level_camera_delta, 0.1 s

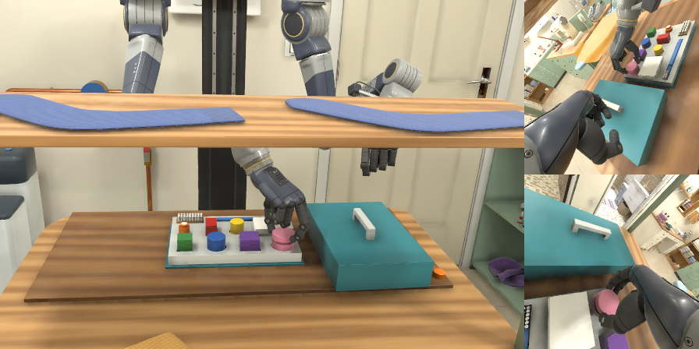R 64 473 921, 0 100 -1, 83 -1 -55, 40, tips 15 18 124, 24 73 125, 7 73 125, -10 43 56, -22 41 52. L 259 390 1050, 0 100 0, 48 0 88, 11, tips 18 -28 107, 17 -66 108, 6 -44 74, -10 -40 66, -21 -39 60. Base. Camera 541, 1 35 93, 100 -4 0

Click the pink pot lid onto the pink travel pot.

R500508500500500500485t502525494i498486497m499488497r500500500l500500499 L500500500500500500501t500500500i500500500m500500500r500500499l500500500 B500500500
